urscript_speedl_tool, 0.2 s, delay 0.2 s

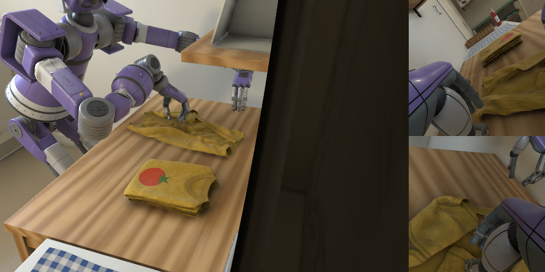R -92 552 1128, -5 100 -1, 98 5 19, 22, tips 15 28 124, 21 65 125, 4 66 125, -13 66 122. L 134 510 1140, -6 94 -34, 17 35 92, 25, tips 15 -27 124, 21 -66 125, 4 -66 125, -13 -67 121. Base. Camera 592, 2 49 87, 100 -3 0

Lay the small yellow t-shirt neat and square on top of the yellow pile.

speedl(in_tool([-0.002, 0.001, 0.002, 0.00, 0.00, 0.00]), a=5) # right
rq_move(196) # right
set_thumb([0.000, 0.000, 0.000]) # right
set_index([0.000, 0.000, 0.000]) # right
set_middle([0.000, 0.000, 0.000]) # right
set_ring([0.000, 0.000, 0.000]) # right
speedl(in_tool([0.000, 0.000, 0.000, 0.00, 0.00, 0.00]), a=5) # left
rq_move(190) # left
set_thumb([0.000, 0.000, 0.000]) # left
set_index([0.000, 0.000, 0.000]) # left
set_middle([0.000, 0.000, 0.000]) # left
set_ring([0.000, 0.000, 0.000]) # left
set_base([0.000, 0.000, 0.00])
